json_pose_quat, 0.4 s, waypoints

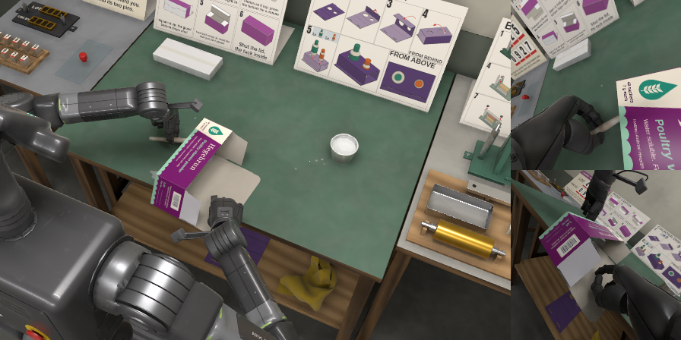R 369 -132 794, 16 14 -98, 89 41 21, 0, tips 32 78 95, 29 110 121, 5 40 64, -10 38 59, -22 37 54. L 530 89 839, -19 -9 -98, -90 -39 21, 8, tips 15 -35 124, 24 -58 125, 6 -58 124, -10 -42 56, -22 -42 51. Base. Camera -232 -493 1976, 54 24 -81, 42 -91 1
{"right": {"position": [0.369, -0.132, 0.794], "rotation": [0.031, 0.533, 0.839, 0.106], "gripper": 0.000, "thumb": [0.032, 0.078, 0.095], "index": [0.029, 0.110, 0.121], "middle": [0.005, 0.040, 0.064], "ring": [-0.010, 0.038, 0.059], "little": [-0.022, 0.037, 0.054]}, "left": {"position": [0.530, 0.089, 0.839], "rotation": [0.088, 0.833, -0.544, -0.055], "gripper": 0.008, "thumb": [0.015, -0.035, 0.124], "index": [0.024, -0.058, 0.125], "middle": [0.006, -0.058, 0.124], "ring": [-0.010, -0.042, 0.056], "little": [-0.022, -0.042, 0.051]}, "base": [0.000, 0.000, 0.000]}

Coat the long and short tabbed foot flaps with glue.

{"right": {"position": [0.368, -0.133, 0.790], "rotation": [0.028, 0.534, 0.839, 0.097], "thumb": [0.033, 0.078, 0.095], "index": [0.027, 0.102, 0.124]}, "left": {"position": [0.531, 0.096, 0.839], "gripper": 0.000, "thumb": [0.016, -0.045, 0.121], "index": [0.023, -0.052, 0.123], "middle": [0.006, -0.053, 0.122], "ring": [-0.011, -0.042, 0.057], "little": [-0.021, -0.041, 0.051]}}
